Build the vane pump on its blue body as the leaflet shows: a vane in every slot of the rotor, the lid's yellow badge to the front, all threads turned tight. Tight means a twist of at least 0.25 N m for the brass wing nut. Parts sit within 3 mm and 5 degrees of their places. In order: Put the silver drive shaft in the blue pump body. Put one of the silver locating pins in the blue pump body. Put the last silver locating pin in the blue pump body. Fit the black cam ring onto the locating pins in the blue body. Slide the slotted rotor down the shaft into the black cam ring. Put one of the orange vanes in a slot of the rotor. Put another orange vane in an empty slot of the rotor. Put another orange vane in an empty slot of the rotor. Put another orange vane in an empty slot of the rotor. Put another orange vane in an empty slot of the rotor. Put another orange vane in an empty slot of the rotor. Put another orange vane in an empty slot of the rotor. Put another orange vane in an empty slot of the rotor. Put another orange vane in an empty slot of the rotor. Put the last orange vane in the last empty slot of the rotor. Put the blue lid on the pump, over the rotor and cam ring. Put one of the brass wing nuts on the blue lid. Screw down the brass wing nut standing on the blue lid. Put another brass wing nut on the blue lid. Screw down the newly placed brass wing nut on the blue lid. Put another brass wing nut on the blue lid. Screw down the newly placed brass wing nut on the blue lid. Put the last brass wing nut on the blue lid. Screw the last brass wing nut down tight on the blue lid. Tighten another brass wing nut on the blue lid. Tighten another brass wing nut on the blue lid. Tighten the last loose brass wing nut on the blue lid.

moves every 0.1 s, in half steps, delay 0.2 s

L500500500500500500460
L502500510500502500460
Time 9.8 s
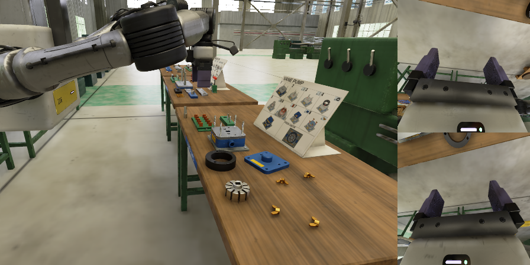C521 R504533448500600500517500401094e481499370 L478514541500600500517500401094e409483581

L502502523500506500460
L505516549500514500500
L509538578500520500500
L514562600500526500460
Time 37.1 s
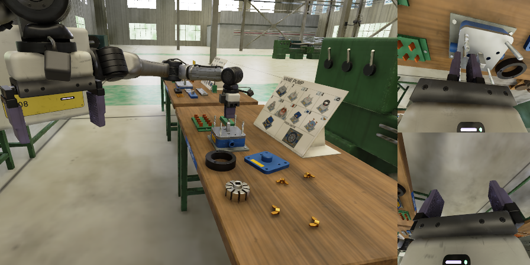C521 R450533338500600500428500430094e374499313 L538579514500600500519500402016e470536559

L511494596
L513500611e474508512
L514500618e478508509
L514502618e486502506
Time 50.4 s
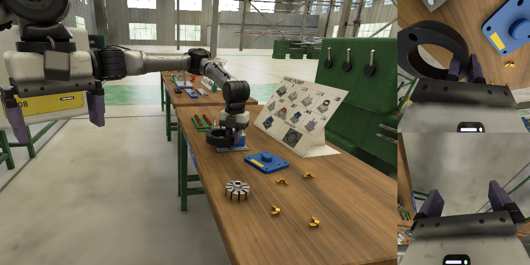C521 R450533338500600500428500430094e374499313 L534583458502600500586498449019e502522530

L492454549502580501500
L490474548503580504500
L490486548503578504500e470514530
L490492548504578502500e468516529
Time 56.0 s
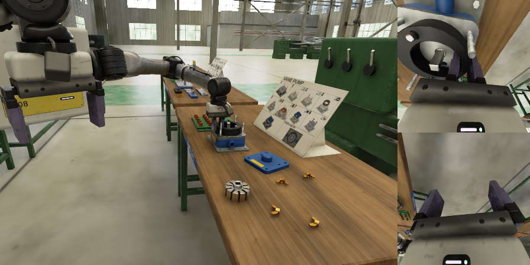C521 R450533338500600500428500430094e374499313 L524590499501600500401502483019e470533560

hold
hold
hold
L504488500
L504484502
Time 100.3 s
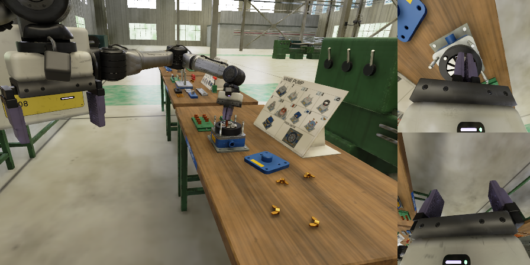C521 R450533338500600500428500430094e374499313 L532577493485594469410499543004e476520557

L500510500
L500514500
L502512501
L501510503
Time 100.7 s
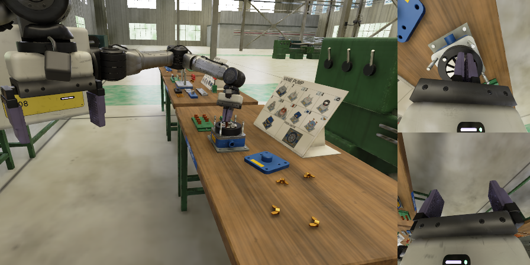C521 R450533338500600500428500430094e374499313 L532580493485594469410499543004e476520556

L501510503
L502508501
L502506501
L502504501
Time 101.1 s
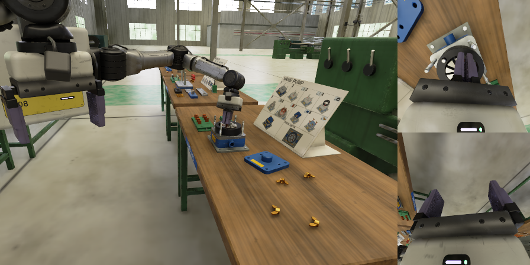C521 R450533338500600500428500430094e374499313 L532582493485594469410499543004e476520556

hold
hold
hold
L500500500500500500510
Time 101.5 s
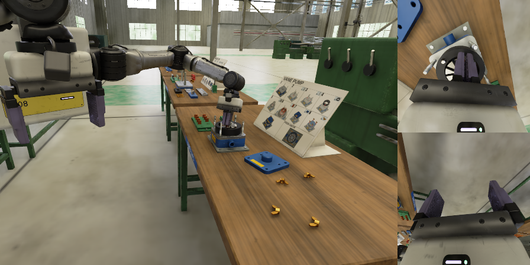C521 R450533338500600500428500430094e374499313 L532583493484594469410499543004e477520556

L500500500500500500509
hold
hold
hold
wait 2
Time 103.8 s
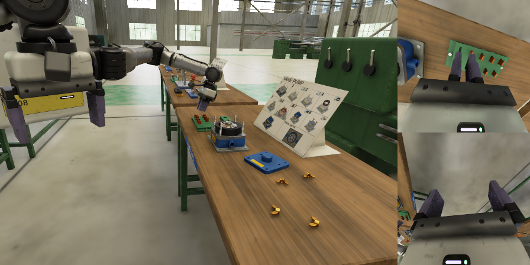C521 R450533338500600500428500430094e374499313 L505584550467594490473500596013e445517570

L496554509e507520499
L501534503
L502514501
L500502500
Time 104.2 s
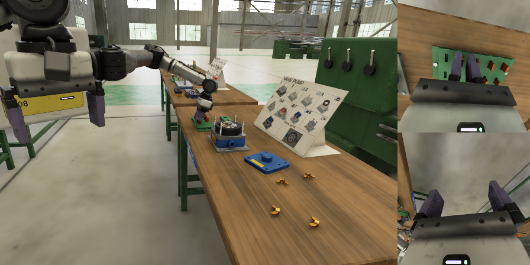C521 R450533338500600500428500431094e374499313 L503598555467594493481501598013e444521570

hold
hold
L500500500500500500487
hold
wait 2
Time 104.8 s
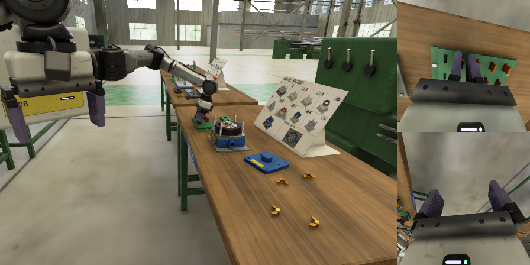C521 R450533338500600500428500430094e374499313 L503599555467594493481500598013e444522570

hold
hold
hold
hold
L500490500
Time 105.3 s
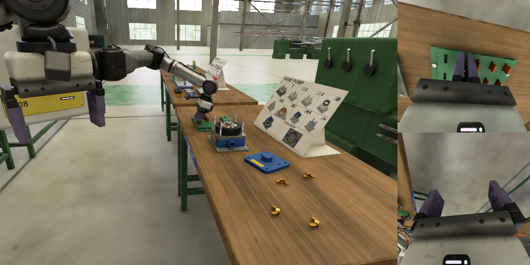C521 R450533338500600500428500430094e374499313 L503599555467594493481500598004e444522570

L500476500
L503452495500498500500
L507434486500492500500
L519422465499476502500
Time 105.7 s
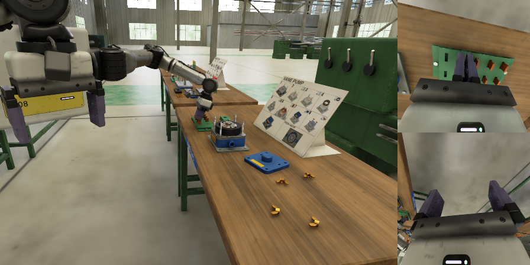C521 R450533338500600500428500430094e374499313 L503595555467594493481500598004e444521570

L530420443499460502500e515490496
L544432419500444500500e528498493
L552448403500432500500e536500491
L555470396499428502500e544504488
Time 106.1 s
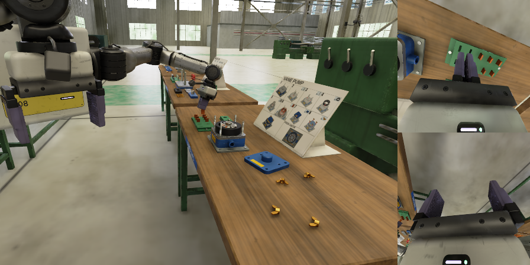C521 R450533338500600500428500430094e374499313 L508579546470594486460500592004e444517570

L554486397499428502500e547506485
L557494397498428499500e547508485
L556500398498428499500
L558502399498428499500
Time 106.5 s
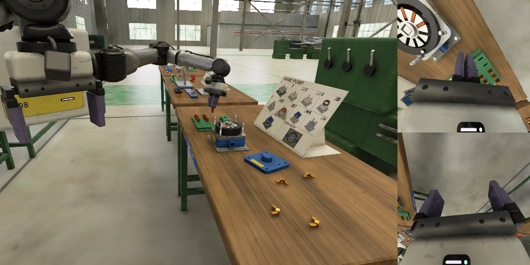C521 R450533338500600500428500430094e374499313 L521573521482594472415500553004e455518567

L557502401500428500500
L554498408500434500500
L545500422500442500500
L532500444498460499500e534508481
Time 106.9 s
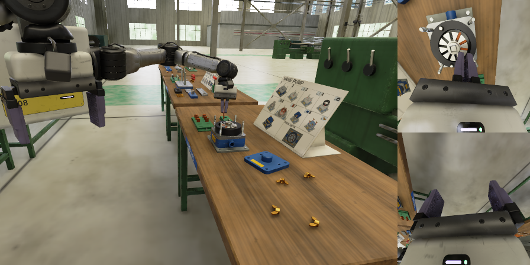C521 R450533338500600500428500430094e374499313 L532573502496594466400499509004e464517563

L518504467499476497500
L509514486501488498500
L502524496
L500518500
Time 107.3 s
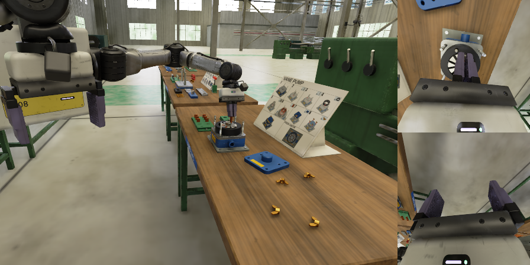C521 R450533338500600500428500430094e374499313 L538573492506594466402500482004e472518559

L499506502
hold
hold
hold
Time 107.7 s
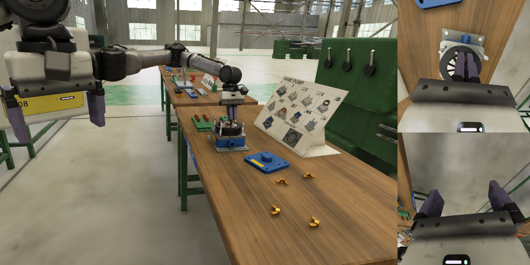C521 R450533338500600500428500430094e374499313 L538576492506594467402500482004e473518558

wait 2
L500502500
L500504500499500502500
L499506502
L499506502499500502500
L499508502
L499508502
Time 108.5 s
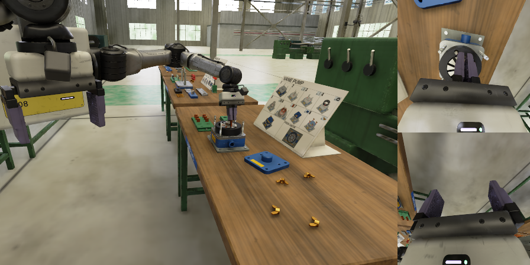C521 R450533338500600500428500430094e374499313 L538577492506594466402499482004e473518558

L499510502
L499510502
L500510500
L500510500
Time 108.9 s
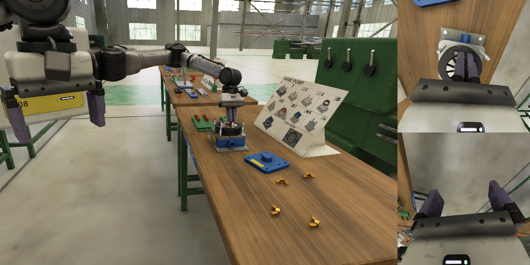C521 R450533338500600500428500430094e374499313 L538579492505594466402499482004e473518558

L500512500
L499510502
L499508502
L499508502
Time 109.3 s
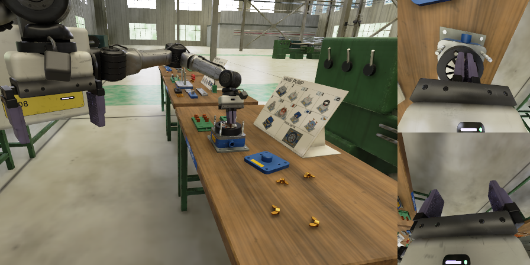C521 R450533338500600500428500430094e374499313 L538581492505594466402499482004e474518558

hold
hold
hold
L500500500500500500510
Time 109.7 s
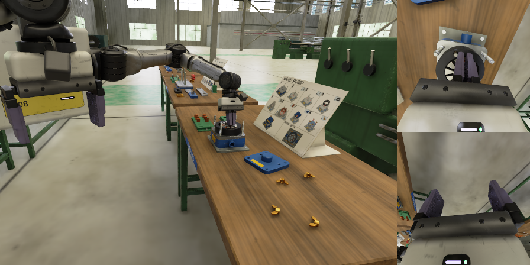C521 R450533338500600500428500430094e374499313 L538583492505594466402499482004e474518558

L499500502500500500509
hold
hold
hold
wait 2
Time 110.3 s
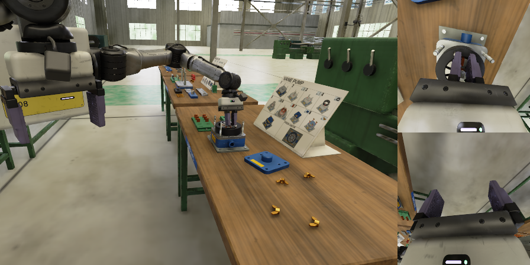C521 R450533338500600500428500430094e374499313 L538583493505594466402499482014e474518558

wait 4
L501484498
L501466503500498500500
L497450514500492500500
L492446530500482500500
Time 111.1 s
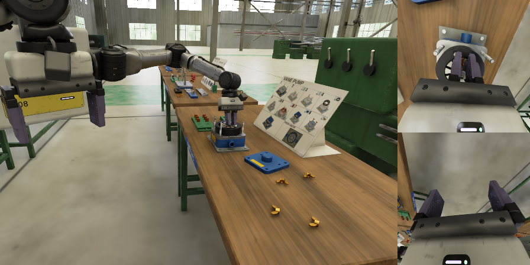C521 R450533338500600500428500430094e374499313 L538581492505594466402499482013e473518558

L486464556500466500500e446492529
L478486583500450500500e424492537
L473498600500438500500e410486538
L471500610500432500500e412480530
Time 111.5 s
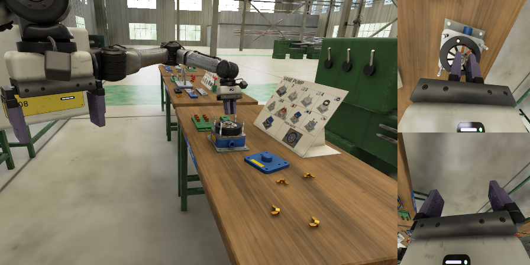C521 R450533338500600500428500430094e374499313 L536571502512594468407499463013e461516564

L471500615500430500500e409480527
L468502616502430501500e414482521
L469504614502430501500
L469512614502430501500
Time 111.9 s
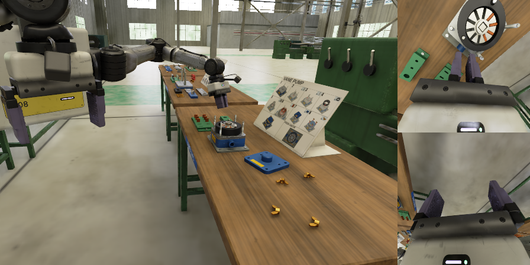C521 R450533338500600500428500430094e374499313 L530571523525594476432499426013e446513569

L470530617501430498500
L469550614501432498500e454502504
L471568601500440500500e471516504
L475578583502450501500e492522503
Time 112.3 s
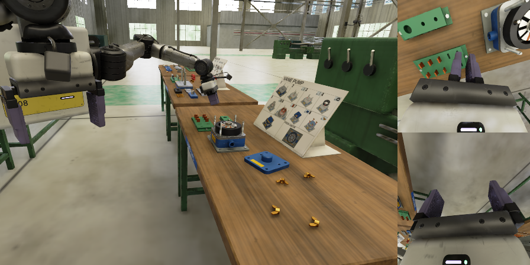C521 R450533338500600500428500430094e374499313 L523575548533594492479500402013e432509571

L484578552502468501500e501526503
L492574525500482500500
L497554510
L499534502
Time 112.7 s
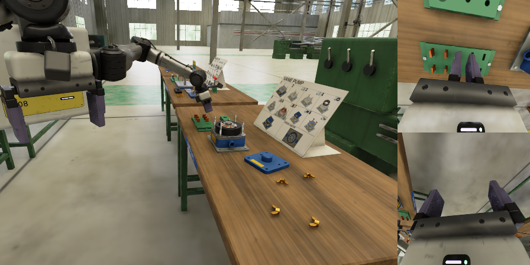C521 R450533338500600500428500430094e374499313 L518591566534594505516500401013e428513572

hold
L500504500
hold
hold
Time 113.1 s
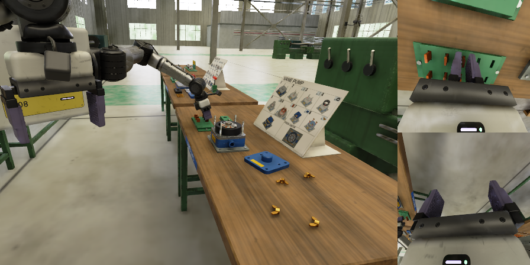C521 R450533338500600500428500430094e374499313 L517599567534594506519500402013e430517572

L501500498500500500487
hold
hold
hold
hold
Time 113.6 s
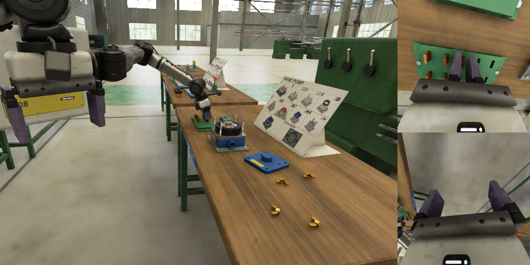C521 R450533338500600500428500430094e374499313 L518599567534594506519500402013e430517572

hold
hold
hold
L500488500
L500472500
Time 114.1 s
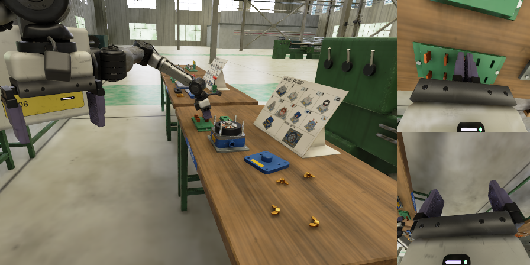C521 R450533338500600500428500430094e374499313 L518599567534594506519500402004e430517572

L503450495500502500500
L508430484500506500500e487470498
L517418457500516500500e495472497
L524418432500526500500e513474495
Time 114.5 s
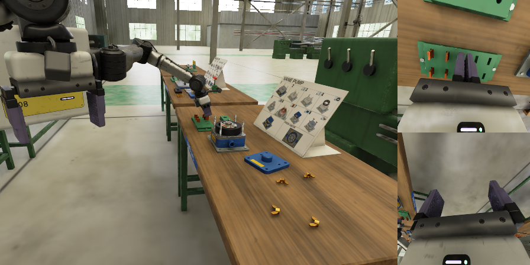C521 R450533338500600500428500430094e374499313 L518593566534594506518500402004e429514572

L534434408500534500500e531482495
L539452392500540500500e547490494
L540474386500542500500e562504492
L539492388500542500500
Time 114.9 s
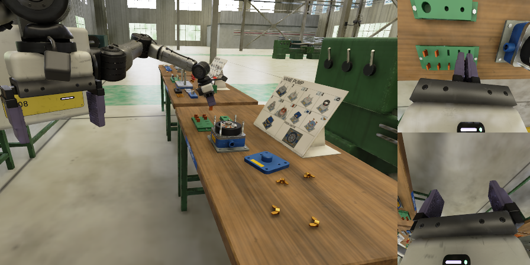C521 R450533338500600500428500430094e374499313 L523576553534594500501500400004e431508571

L539500388500542500500
L539500388500542500500
L539500388500542500500e579520479
L538500390500542500500e582526473
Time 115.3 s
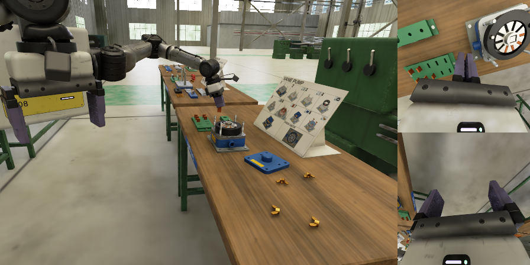C521 R450533338500600500428500430094e374499313 L531573528532594490469501405004e446509569

L536500395498538499500
L532500407500534500500
L523500435500524500500
L513502460500516500500
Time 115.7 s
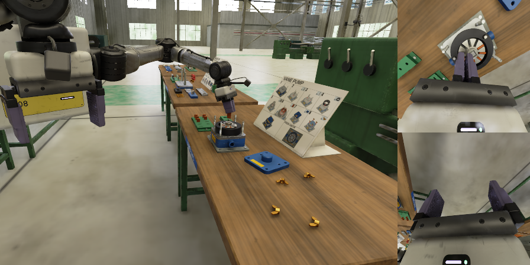C521 R450533338500600500428500430094e374499313 L539573504528594481442500419004e464513563

L506514483
L502524496
L500518500
hold
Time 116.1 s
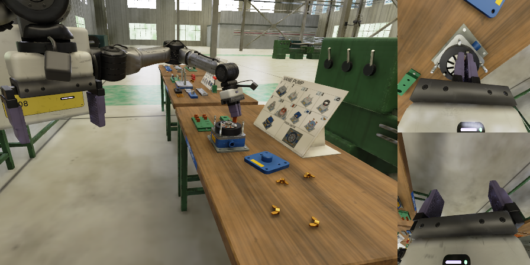C521 R450533338500600500428500430094e374499313 L543574494525594477432501427004e472515559

hold
hold
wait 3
L500480500
L500462500502498501500
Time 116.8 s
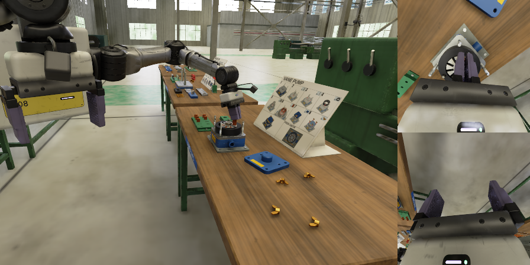C521 R450533338500600500428500430094e374499313 L543576494525594477432501427004e472515558

L500464500511492501500
L502476501522484500500
L503488499534474499500
L503496499542466500500
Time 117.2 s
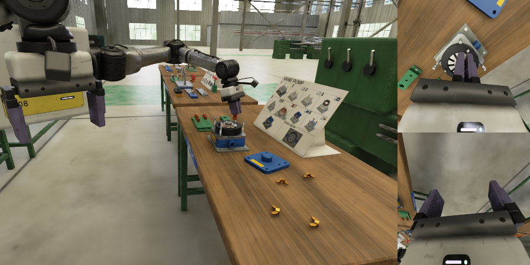C521 R450533338500600500428500430094e374499313 L543570494526595484435505424004e472514558

L501500498545462504500
L500500500546460507500
L498500499539464508500
L498500499528472507500
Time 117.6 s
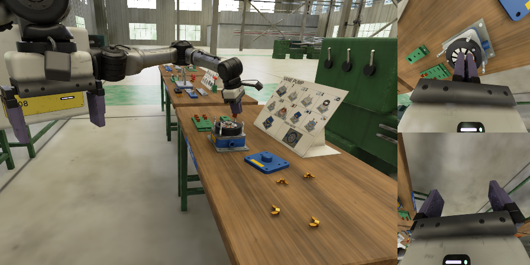C521 R450533338500600500428500430094e374499313 L543569494522595524458531415004e485516549

L497512501516484503500
L499520502506494501500
L499516502
L500506500
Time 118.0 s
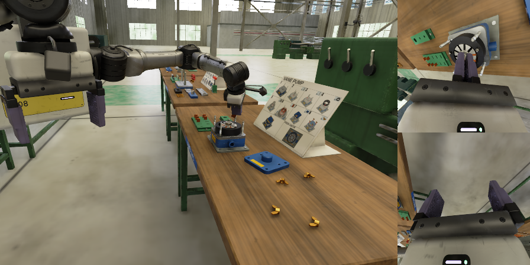C521 R450533338500600500428500430094e374499313 L543570494515591539469542415004e491519544

hold
hold
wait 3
L500492500492510498500
L502486501480520495500
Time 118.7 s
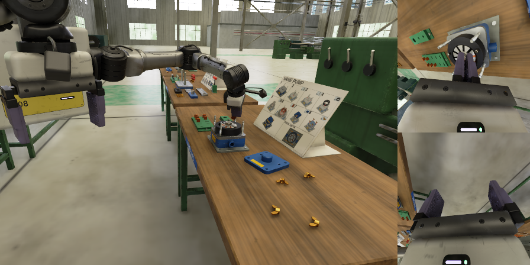C521 R450533338500600500428500430094e374499313 L543572494515591539469542415004e491519544

L500492504467532491500e448482548
L500498504456540490500
L498500504449544491500
L496502503450542493500
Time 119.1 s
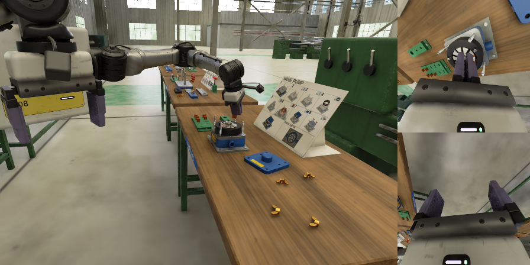C521 R450533338500600500428500430094e374499313 L543570495525595519455528415004e485517549

L496510503459532498500
L497520501470522499500
L500530500483510498500
L499532502
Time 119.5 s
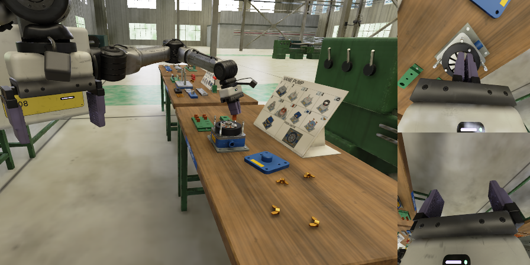C521 R450533338500600500428500430094e374499313 L542572495528594480434504425004e471514559

L500520500
hold
hold
L500500500
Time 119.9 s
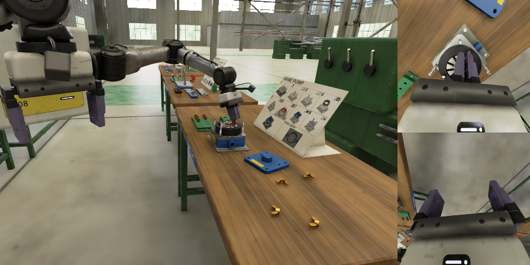C521 R450533338500600500428500430094e374499313 L542577495528593475432501427004e470514560

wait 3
L500502500
L499504502500502500500
L499506502
L499506502499500502500
L500506500
